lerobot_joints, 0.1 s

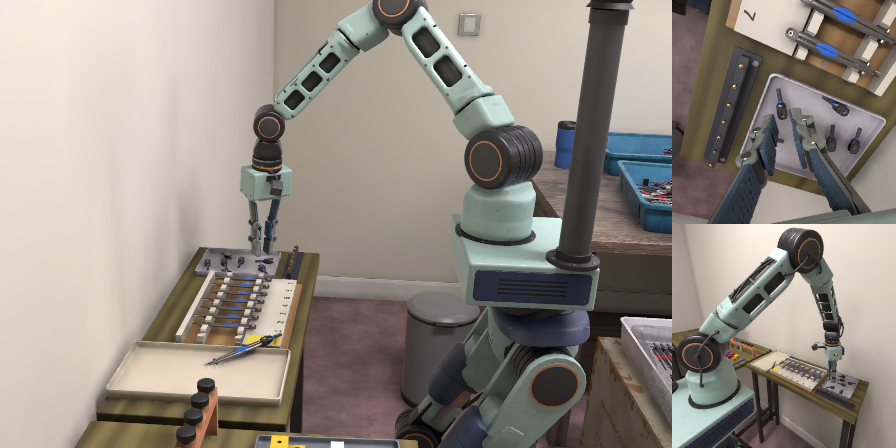R joints 47 43 31 104 -37 39 59, 497 -210 868, 6 -6 -100, 80 60 1, 18. Torso joints 368. Base. Camera 300 1355 1471, 2 -94 -33, -100 -3 4
{"j1.pos": 46.9, "j2.pos": 42.8, "j3.pos": 31.1, "j4.pos": 104.0, "j5.pos": -37.2, "j6.pos": 39.0, "j7.pos": 58.6, "grip.pos": 13, "t1.pos": 368.3, "forward.pos": 0.0, "left.pos": 0.0, "turn_left.pos": 0.0}

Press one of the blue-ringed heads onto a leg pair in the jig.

{"j1.pos": 44.0, "j2.pos": 43.6, "j3.pos": 27.2, "j4.pos": 103.6, "j5.pos": -36.9, "j6.pos": 37.3, "j7.pos": 66.1, "grip.pos": 13, "t1.pos": 368.3, "forward.pos": -0.1, "left.pos": 0.0, "turn_left.pos": 0.0}
